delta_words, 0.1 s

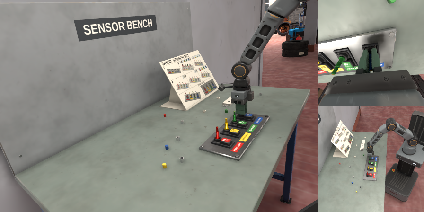R 321 391 876, 0 100 0, 64 0 77, 8. Base. Camera 435, -4 34 94, 99 13 0

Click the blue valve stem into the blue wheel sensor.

R right 0 open 10 B500500500
